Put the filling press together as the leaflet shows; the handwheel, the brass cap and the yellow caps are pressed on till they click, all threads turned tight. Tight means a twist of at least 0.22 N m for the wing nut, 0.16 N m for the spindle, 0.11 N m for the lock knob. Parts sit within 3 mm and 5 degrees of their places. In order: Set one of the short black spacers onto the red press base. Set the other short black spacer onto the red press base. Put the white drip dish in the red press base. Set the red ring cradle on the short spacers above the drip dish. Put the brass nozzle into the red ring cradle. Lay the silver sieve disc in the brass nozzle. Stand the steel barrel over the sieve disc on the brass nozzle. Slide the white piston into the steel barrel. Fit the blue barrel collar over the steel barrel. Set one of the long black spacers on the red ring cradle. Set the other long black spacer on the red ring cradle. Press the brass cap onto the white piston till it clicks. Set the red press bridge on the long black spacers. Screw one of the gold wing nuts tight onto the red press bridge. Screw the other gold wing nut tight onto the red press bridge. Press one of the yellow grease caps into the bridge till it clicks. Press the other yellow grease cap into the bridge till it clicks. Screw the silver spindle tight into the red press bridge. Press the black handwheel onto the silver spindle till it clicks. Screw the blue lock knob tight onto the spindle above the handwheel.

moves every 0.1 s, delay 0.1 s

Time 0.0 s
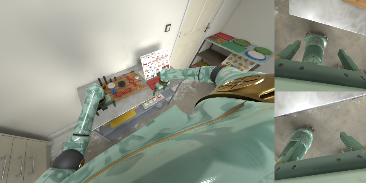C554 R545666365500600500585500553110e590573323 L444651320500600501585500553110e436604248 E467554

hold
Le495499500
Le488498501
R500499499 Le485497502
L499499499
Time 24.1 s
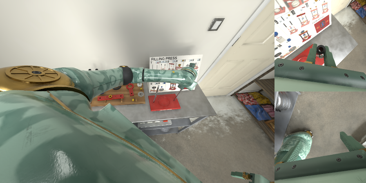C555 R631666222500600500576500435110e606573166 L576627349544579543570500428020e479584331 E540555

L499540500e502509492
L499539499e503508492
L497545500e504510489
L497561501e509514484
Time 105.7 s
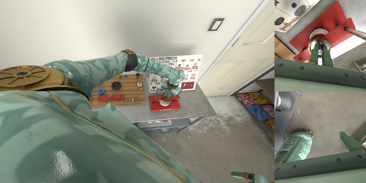C555 R631666222500600500576500435110e606574166 L551650343500600500571500429011e484566339 E540555

hold
hold
hold
hold
L500489499
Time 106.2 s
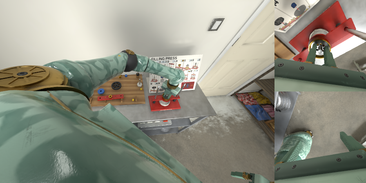C555 R631666222500600500576500435110e606573166 L551650343500600500571500429021e485566339 E540555

L499478500
L493470505499499500500
L484469511499498501500
L472475521500497501500
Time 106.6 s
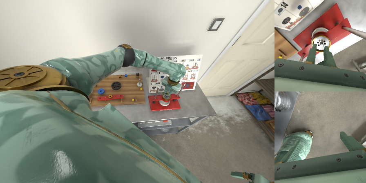C555 R631666222500600500576500435110e605573166 L548638346500600500572500430021e479560344 E540555

L463486528500497500540
L458495531500497500540
L458500532500498500540
L458502532499498500512
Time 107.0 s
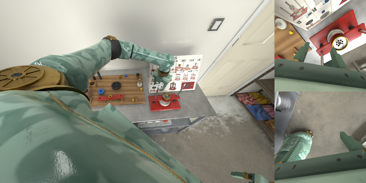C555 R631666222500600500576500435110e606573166 L529635361500600500575500433074e463557349 E540555

L457503532500498500500e468496505
L457503532500497501500
L458502531
L457503531500498500500
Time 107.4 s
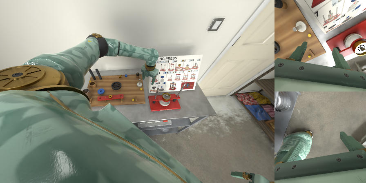C555 R631666222500600500576500435110e606574166 L513636373500600499577500436074e449556351 E540555

L457503532500497500500
L457503531500497500500
L456503528501498500500
L454503521501498500500
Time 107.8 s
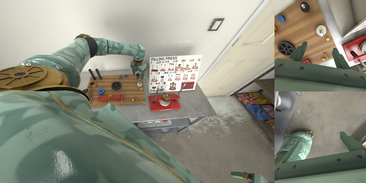C555 R631666222500600500576500435110e606574166 L494638387500600500579500439074e437556350 E540555

L451502515500497500500
L448503505500497500500
L448502496501497501500
L449502488500497501500
